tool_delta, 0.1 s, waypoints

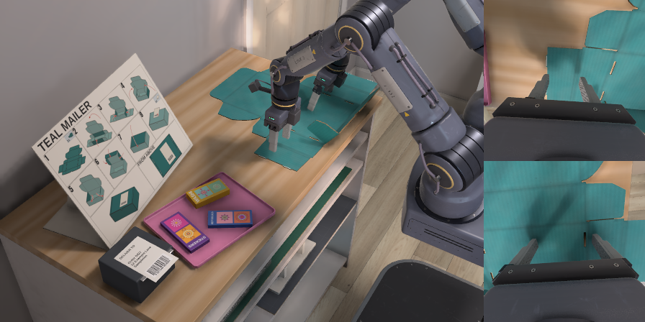R 238 1023 1502, -21 97 15, 56 0 83, 109. L 99 996 1254, -5 100 0, 55 3 83, 60. Base. Camera 1040, 0 65 76, 100 0 0

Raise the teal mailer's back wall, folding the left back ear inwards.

R492501512497498498501 L538492507499502500501 B500500500
